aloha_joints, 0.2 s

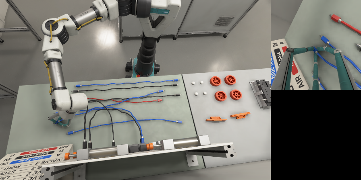R joints 96 56 -98 77 -126 85 95, 670 -531 13, 21 -58 -79, -27 74 -62, 10, tips 0 -15 197, 8 4 199, -9 4 198. Torso joints 292. Base. Camera 797 -125 904, -38 3 -93, -6 100 6
[1.672, 0.977, -1.714, 1.346, -2.205, 1.481, 1.662, 0.06, 0.000, -0.015, 0.197, 0.008, 0.004, 0.199, -0.009, 0.004, 0.198, 0.292, 0.000, 0.000, 0.000]

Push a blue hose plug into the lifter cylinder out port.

[1.707, 0.985, -1.700, 1.359, -2.195, 1.521, 1.637, 0.05, 0.000, 0.000, 0.192, -0.016, -0.008, 0.188, 0.015, -0.008, 0.187, 0.292, 0.000, 0.000, 0.000]
